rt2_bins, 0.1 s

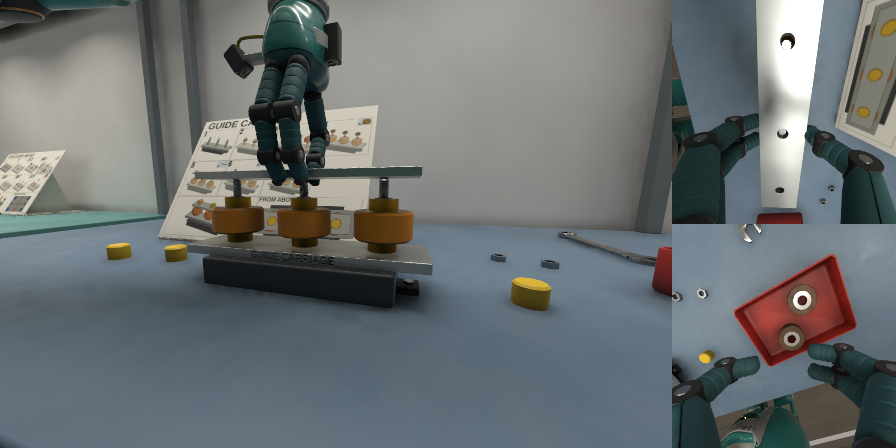R 425 -289 152, -1 -1 -100, -34 -94 1, 46, tips 0 -32 129, 12 31 131, -12 31 131. L 426 132 121, 0 -1 -100, 100 -2 0, 44, tips 0 29 145, 12 -31 146, -12 -31 146. Base. Camera 183 26 101, 95 27 -14, 27 -96 0

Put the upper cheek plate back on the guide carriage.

0 128 128 128 128 128 128 161 128 128 128 128 128 128 128 128 128 127 128 126 128 128 128 197 128 128 128 128 128 128 128 128 128 128 128 128
